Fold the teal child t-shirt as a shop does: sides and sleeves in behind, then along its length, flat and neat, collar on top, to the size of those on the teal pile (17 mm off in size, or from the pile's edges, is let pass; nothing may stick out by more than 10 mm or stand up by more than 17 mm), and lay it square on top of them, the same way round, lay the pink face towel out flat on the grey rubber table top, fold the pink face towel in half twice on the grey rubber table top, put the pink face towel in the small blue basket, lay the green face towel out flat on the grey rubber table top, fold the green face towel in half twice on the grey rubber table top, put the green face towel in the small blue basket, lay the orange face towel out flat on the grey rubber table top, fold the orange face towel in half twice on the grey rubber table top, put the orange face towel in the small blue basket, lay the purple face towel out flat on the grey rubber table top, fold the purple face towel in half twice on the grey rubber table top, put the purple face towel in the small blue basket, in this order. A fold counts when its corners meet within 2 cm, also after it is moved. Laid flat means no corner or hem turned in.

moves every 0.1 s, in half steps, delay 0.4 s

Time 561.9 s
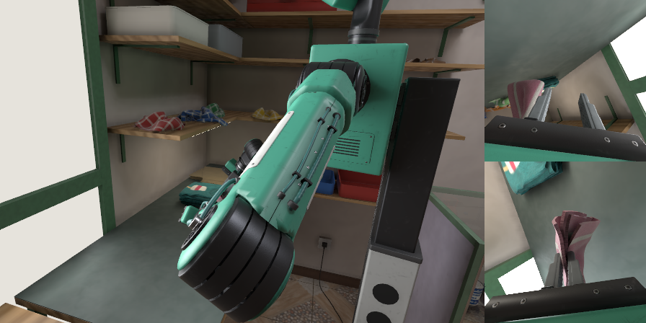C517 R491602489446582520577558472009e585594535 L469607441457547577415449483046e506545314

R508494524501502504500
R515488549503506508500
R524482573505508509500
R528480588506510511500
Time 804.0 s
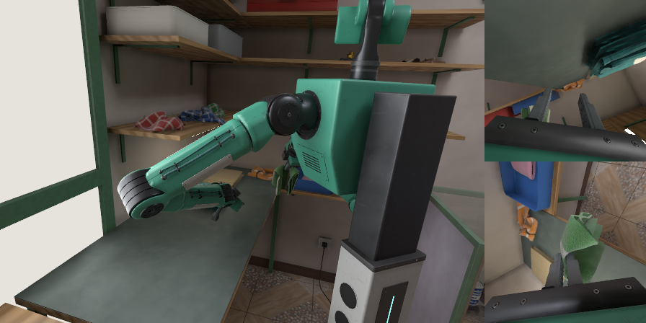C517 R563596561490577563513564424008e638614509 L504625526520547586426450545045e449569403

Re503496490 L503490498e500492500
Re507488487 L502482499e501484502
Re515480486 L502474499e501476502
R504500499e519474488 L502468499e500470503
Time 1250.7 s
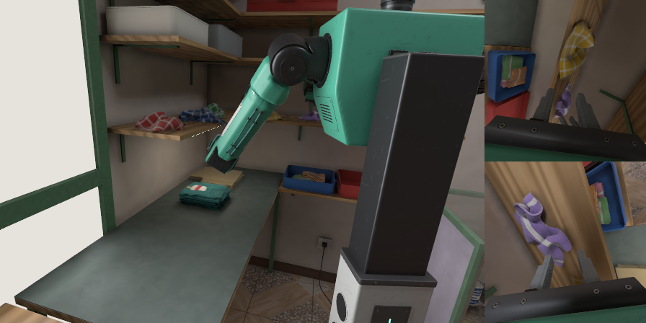C517 R601530620518581556458558430041e665512537 L542525591532540586499410543037e491564481

R504506502497500502500
R506500498498500501500
hold
R503498498
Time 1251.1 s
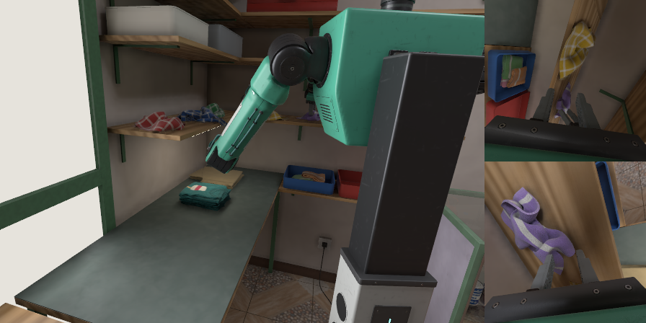C517 R602535627513587547456548424038e661510538 L542525591532540586499410543037e491564481

hold
hold
hold
hold
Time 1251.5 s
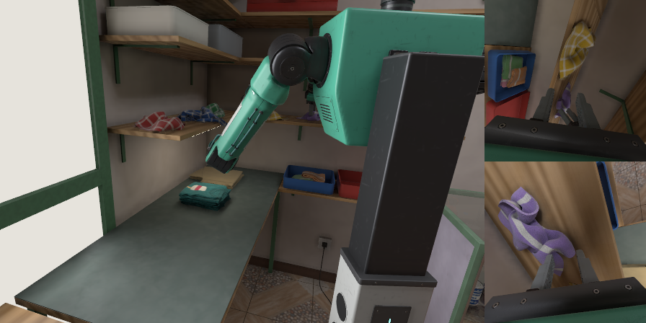C517 R603536627512588546456547423038e661510538 L542525591532540586499410543037e491564481

hold
R504498495
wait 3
R504504505494500499500
R507512512490500500497
R507522512486500501500
R506528511483498501500
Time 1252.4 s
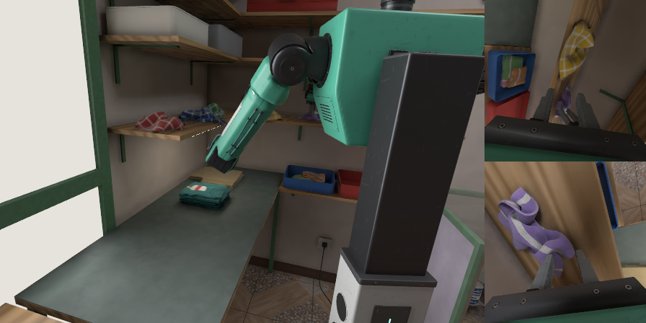C517 R603536627512588546456547423038e661510537 L542525591532540586499410543037e491564481

R505524506486498501500
R503518500492500503500
R505510496497500502500
R504502495
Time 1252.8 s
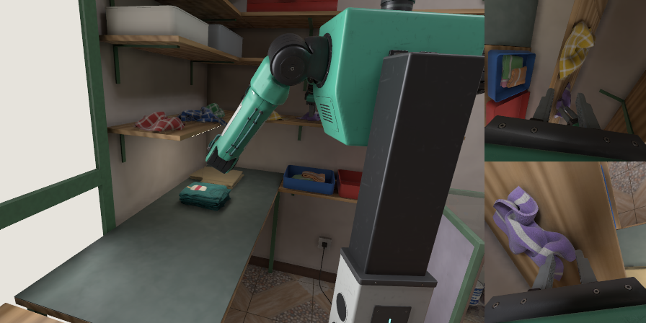C517 R603539629513591540456541420035e657508538 L542525591532540586499410543037e491564481

hold
hold
hold
R503500498
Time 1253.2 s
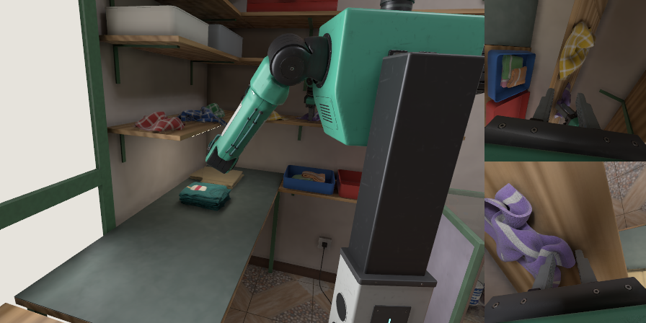C517 R604543631511594533456534417035e653507538 L542525591532540586499410543037e491564481

R503502498
R503502498
R503502498
R504502499
R504504499
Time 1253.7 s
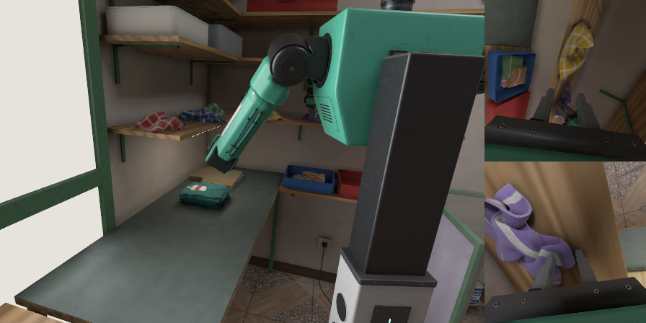C517 R604543631511594533456534417035e653507538 L542525591532540586499410543037e491564481

hold
hold
hold
R503498498504500499494
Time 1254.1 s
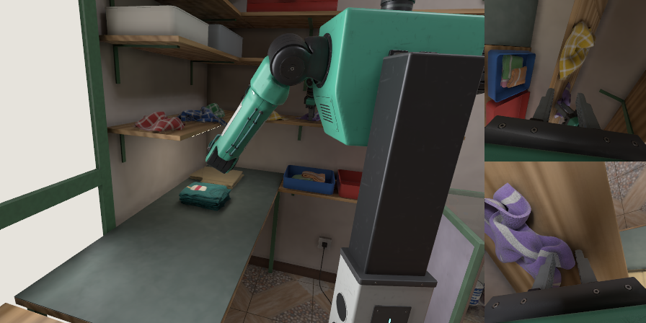C517 R604544631511594533456534417035e653507538 L542525591532540586499410543037e491564481

R504498499509500495500
R507498502509500495493
R507496502506500498500
R507498502503500498493
